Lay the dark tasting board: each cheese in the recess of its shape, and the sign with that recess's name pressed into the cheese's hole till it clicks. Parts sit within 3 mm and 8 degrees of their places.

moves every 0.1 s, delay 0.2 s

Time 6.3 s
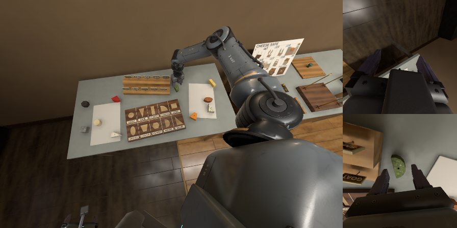C569 R511704394500600500592500540057e550582356 L396665186449585510418448523094e508650164 E440569

R500520499
R500523498
R500519499
R500511500
hold
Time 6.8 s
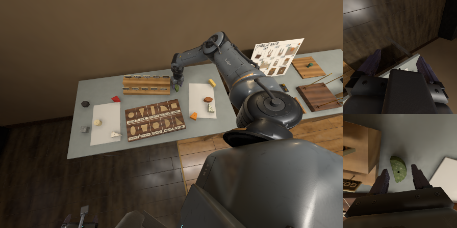C569 R511712393500600500592500540057e546588354 L396665186449585510418448523094e508650164 E440569

hold
hold
hold
R500500500500500500474
hold
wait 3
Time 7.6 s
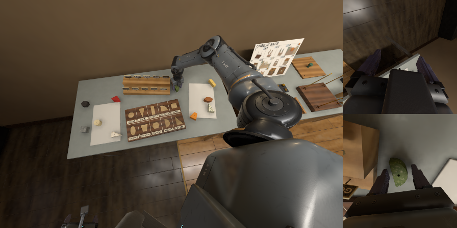C569 R511714393500600500592500540050e546589354 L396665186449585510418448523094e508650164 E440569

hold
R500498499
R498487492500501500496
R495475482
R491475464500502500500
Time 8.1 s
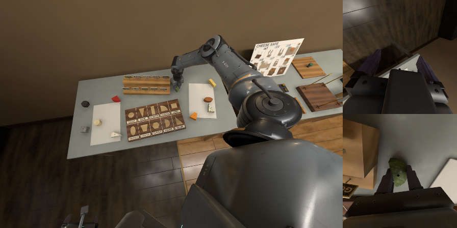C569 R511711392500600500592500539034e548587355 L396665186449585510418448523094e508650164 E440569

R488481447499503500500
R486489438499504500500
R485495436499504500500e500496501
R484498436500504500500
R484499437500505500500
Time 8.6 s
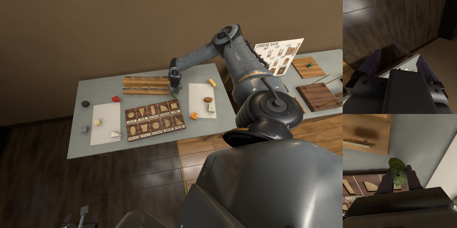C569 R505702367500600500594500534034e556580357 L397665186449585510418448523094e508650164 E440569

R485501437499505500500
R485502437499504500500
R485503437500504500500e470513494
R485505440500503500500e466514492
R489508452499502500500e470514491
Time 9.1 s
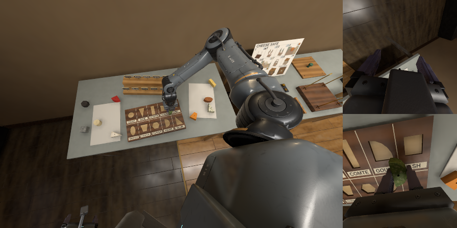C569 R495703329500600500597500525034e545584355 L396665186449585510418448523094e508650164 E440569

R493510468
R497506484
hold
hold
R500500501
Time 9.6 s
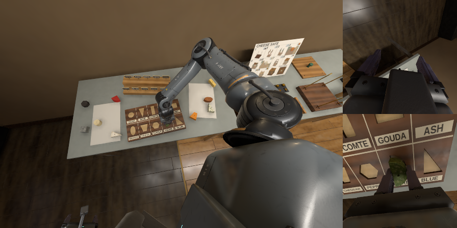C569 R492706313500600500597500524034e536590352 L396665186449585510418448523094e508650164 E440569

hold
hold
R500503500500501500500
R500507500501501499500
R500510500
R500510500
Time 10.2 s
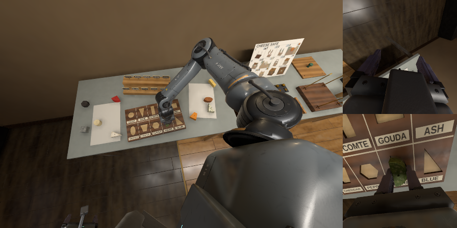C569 R492707313500600500597500523034e535591352 L396665186449585510418448523094e508650164 E440569

R500506500
hold
hold
R500500500
hold
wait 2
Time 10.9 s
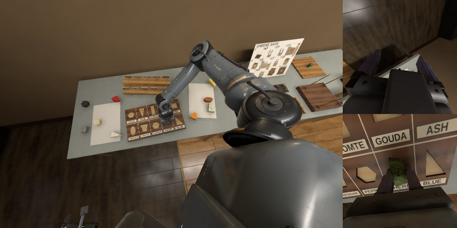C569 R492710313501600500597499523034e534592351 L396665186449585510418448523094e508650164 E440569

hold
hold
hold
hold
R500500500500500500540
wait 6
R501492501
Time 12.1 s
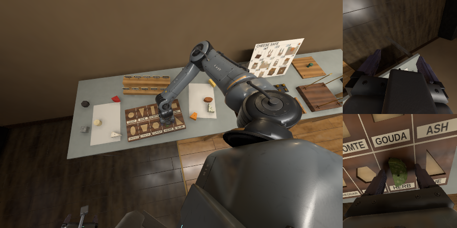C569 R492710313501600500597499523074e534592351 L396665186449585510418448523094e508650164 E440569

R503480503
R515477510500495500500
R533484519500488500500
R547492523500482500500
R551497522499478500500
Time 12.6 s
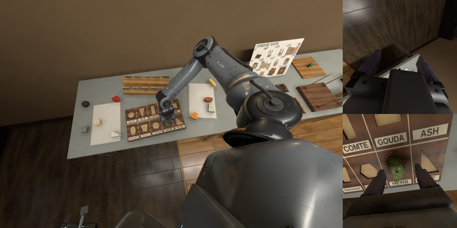C569 R496702316500600501596500528074e544586355 L396665186449585510418448523094e508650165 E440569

R551499519499477500500
R552500516500476500500
R553502511500477500500e555492492
R553503506500479500500e554493488
R547503503500483500500
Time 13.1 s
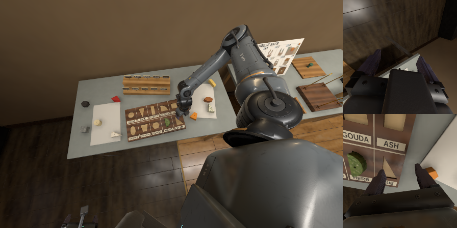C569 R522701326500600500579500562074e568580356 L396665186449585510418448523094e508650165 E440569

R535504500500488500500
R520503499500493500500
R508502499
hold
R499500500
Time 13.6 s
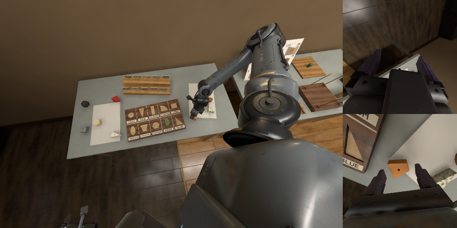C569 R544703327500600500558500581074e589576351 L396665186449585510418448523094e508650165 E440569

hold
R499503499500498500500
R499507498500494500500
R499512498500493500500
R500515499500493500500
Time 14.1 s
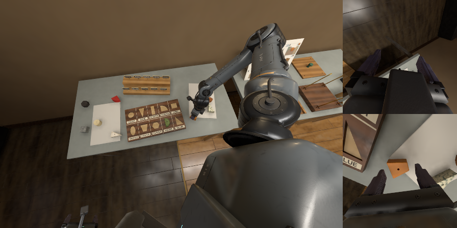C569 R544704327500600500556500583074e588576351 L397665186449585510418448523094e508650164 E440569

R500515499500494500500
R500513500
R500508500
R500503500
hold
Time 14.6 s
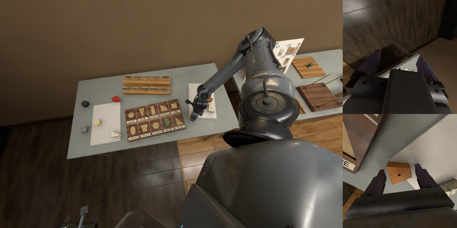C569 R544711327500600500548500588074e582581352 L396665186449585510418448523094e508650164 E440569

hold
R500500500500500500474
hold
hold
hold
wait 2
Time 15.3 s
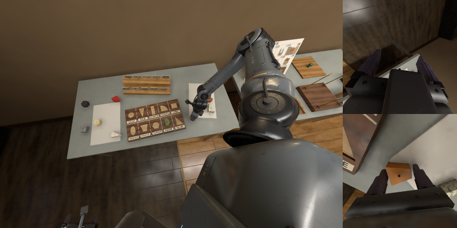C569 R544712327500600500548500588057e582581352 L396665186449585510418448523094e508650164 E440569

R498497500500501500500
R490488502500503500496
R479480505500507500500
R462480506500519500500
R448484504500530500500
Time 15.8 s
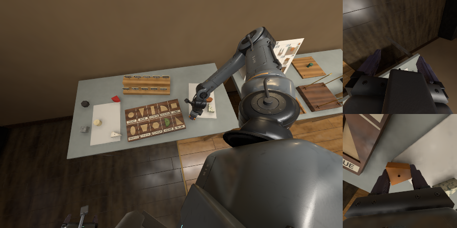C569 R541708327500600500551500586052e583580352 L397665186449585510418448523094e508650164 E440569

R444487500500535500500
R446489496500537500500
R451491493500538500500
R453492491500538500500
R455494489500538500500
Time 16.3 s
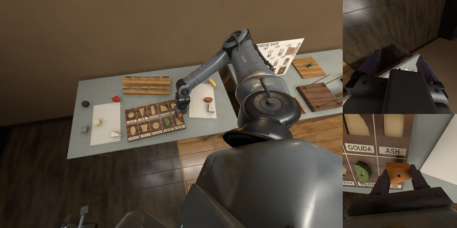C569 R511700327500600500594500535051e563585356 L396665186449585510418448523094e508650164 E440569

R457495487500538500500
R458496485500538500500
R457498485500538500500
R457501484500538500500
R457504482500538500500
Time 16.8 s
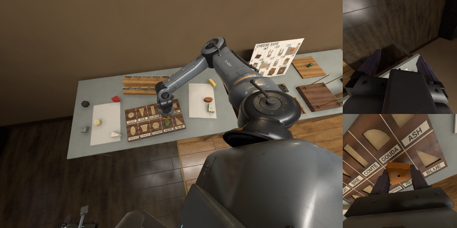C569 R486697320500600500593500464051e542592353 L397665186449585510418448523094e508650164 E440569

R455506480500538500500e458515481
R453507479500538500500e456514477
R450509477500537500500
R452512477500533500500
R462514482501523501500
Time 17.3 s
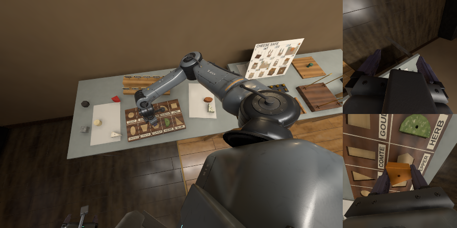C569 R460701309501600500546499411051e518601341 L396665186449585510418448523094e508650164 E440569

R475513489501513501500
R489508496
R497502500500501500500
hold
R500499500
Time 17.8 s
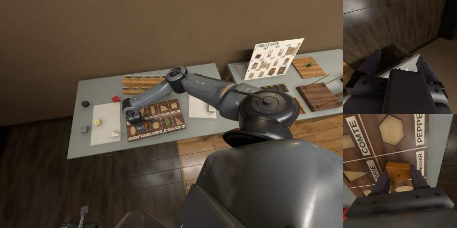C569 R448706303500600500523500403051e508606331 L396665186449585510418448523094e508650164 E440569

R500500499
R500503500500499500500
R500506500
R500508500500499500500
R500509500
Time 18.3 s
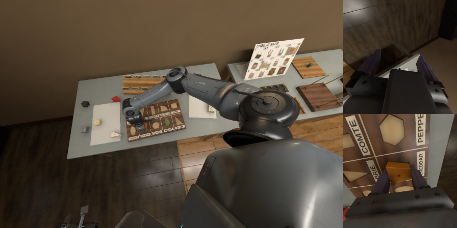C569 R448707303500600500524500403051e508606331 L396665186449585510418448523094e508650164 E440569

R500506500
hold
hold
R500500501500500500513
hold
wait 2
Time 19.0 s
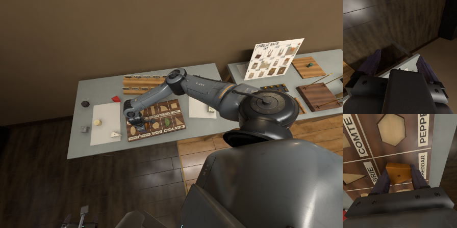C569 R448710303500600500525500403051e508607330 L396665186449585510418448523094e508650164 E440569

hold
hold
hold
R500490500
R500476500500499500500
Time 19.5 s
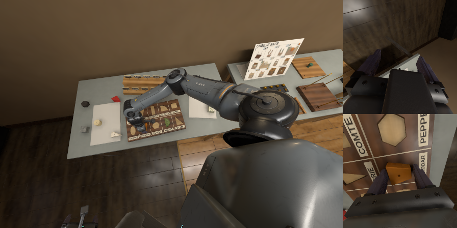C569 R448710303500600500525500403064e508607330 L396665186449585510418448523094e508650164 E440569

R513475507500494500500
R534485518500488500500e529486529
R550494526500484500500
R554498528500481500500
R552500527500479499500
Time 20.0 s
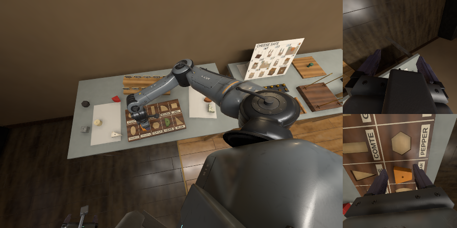C569 R458701309500600500537500407064e514602338 L396665186449585510418448523094e508650165 E440569

R551500527500478499500
R552500528500476500500
R553501528499475500500
R553501526499475500500
R553500524500474500500e548479508
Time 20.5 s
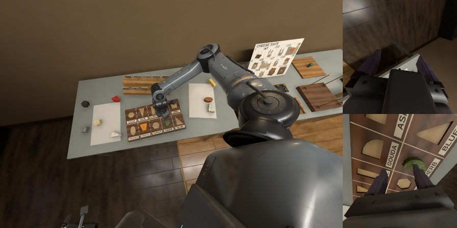C569 R490701326500600500575500434064e547593353 L397665186449585510418448523094e508650165 E440569

R554500522500473500500
R554500521500473500500
R556501519500473500500
R557502516500473500500
R557502513500474500500
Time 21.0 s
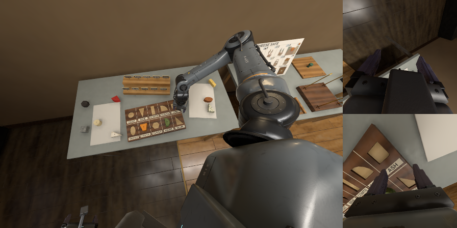C569 R521701338500600500598500479064e575582354 L396665186449585510418448523094e508650165 E440569

R558502510500475500500
R558502507500476500500
R559502504500477500500
R558502500500479500500
R557502498500481500500
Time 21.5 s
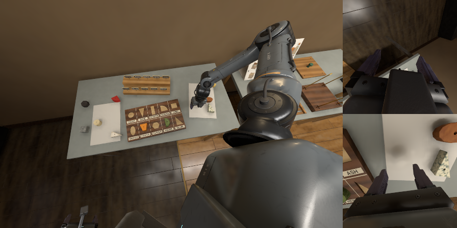C569 R550702342500600500598500522064e593573349 L397665186449585510418448523094e508650165 E440569

R549502496500485500500
R538501496500489500500e515489490
R523501497500493500500
R509501499
hold
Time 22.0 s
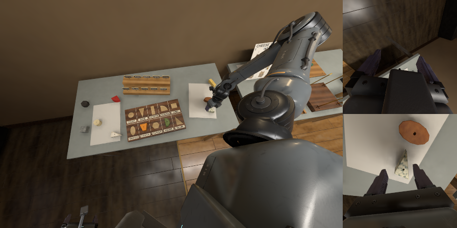C569 R577702341500600500587500550064e606563341 L397665186449585510418448523094e508650165 E440569

hold
hold
R498503497500502500500
R497508495500504500500
R497513496500505500500
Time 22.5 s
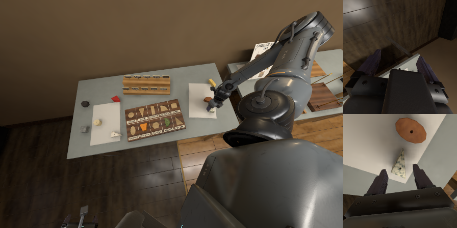C569 R577703340500600500587500550064e606563341 L397665186449585510418448523094e508650164 E440569

R499516499500504500500
R501515500
R500512500
R500507500
hold
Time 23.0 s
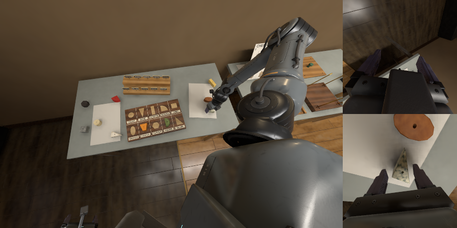C569 R576711339500600500590500544064e601569345 L397665186449585510418448523094e508650164 E440569

hold
hold
R500500500500501500472
hold
hold
hold
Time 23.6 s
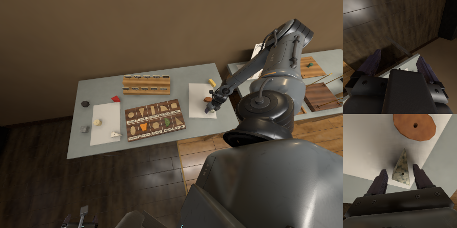C569 R576711339500600500590500544064e600570345 L396665186449585510418448523094e508650164 E440569

hold
hold
R499499500
R492491501500499500500
R482483502500498500496
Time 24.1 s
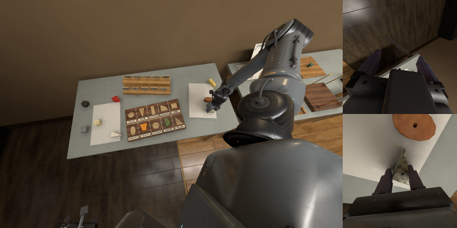C569 R576711339500600500590500544040e600570345 L396665186449585510418448523094e508650164 E440569

R465485501500496500500 L500500500
R451491499500494500500
R444496495500491500500
R444498491500490500500
R445498486500490500500
